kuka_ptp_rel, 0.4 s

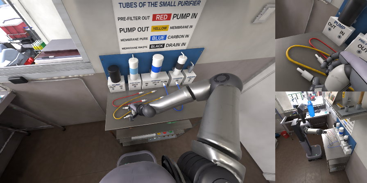R joints 110 41 40 132 20 36 -57, 392 2 32, -11 36 -93, 96 26 -1, 15, tips 14 20 91, 14 59 92, 5 36 62, -8 34 55. Torso joints 721. Base. Head -8 52. Camera 125 -12 607, 61 -8 -79, -14 -99 0

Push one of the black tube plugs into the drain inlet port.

PTP_REL {A1 -6.23, A2 -2.20, A3 1.62, A4 -1.62, A5 -4.85, A6 3.10, A7 2.70}
GRIP(14.7)
